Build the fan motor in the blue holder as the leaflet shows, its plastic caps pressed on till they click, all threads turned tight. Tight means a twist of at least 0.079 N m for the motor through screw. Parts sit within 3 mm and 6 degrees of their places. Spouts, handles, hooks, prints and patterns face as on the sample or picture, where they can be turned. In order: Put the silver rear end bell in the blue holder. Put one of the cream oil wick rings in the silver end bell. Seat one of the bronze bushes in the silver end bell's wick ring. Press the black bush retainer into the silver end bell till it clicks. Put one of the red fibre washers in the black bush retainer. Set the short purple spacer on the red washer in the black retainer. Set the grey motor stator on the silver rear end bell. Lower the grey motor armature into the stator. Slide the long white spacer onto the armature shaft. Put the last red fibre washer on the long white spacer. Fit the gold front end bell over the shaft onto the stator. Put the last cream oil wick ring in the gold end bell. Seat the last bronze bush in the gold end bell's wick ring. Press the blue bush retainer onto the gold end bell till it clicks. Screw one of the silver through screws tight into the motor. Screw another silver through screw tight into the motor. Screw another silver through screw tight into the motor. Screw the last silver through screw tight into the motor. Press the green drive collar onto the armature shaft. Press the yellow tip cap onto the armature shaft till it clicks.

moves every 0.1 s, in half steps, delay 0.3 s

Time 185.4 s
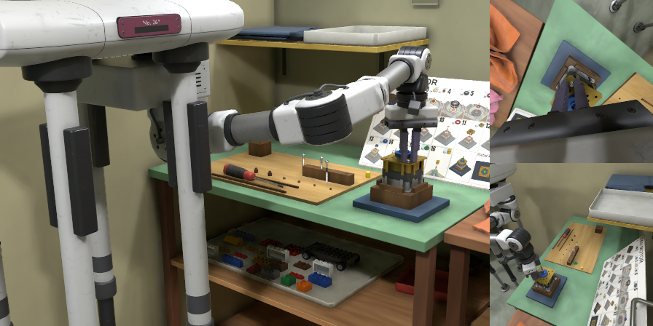C515 R597602604501600501401501486012e539560536

R500500500500384500500e496492498
R500500500498384501500e497482502
R502498499500384500500
R500500500500384500500
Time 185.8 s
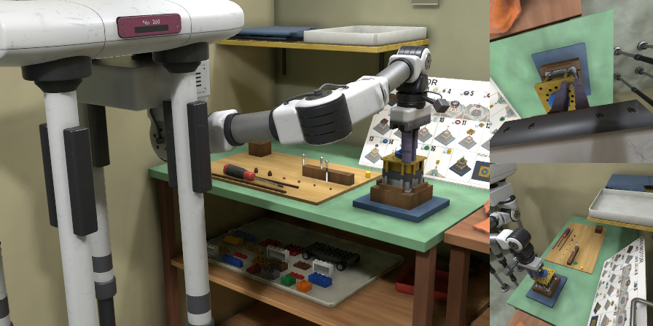C515 R597602604501600500449501414012e539560536

R500500500500384500500
R500500500498384501500
R500500500498392501500
R500500500500430500500
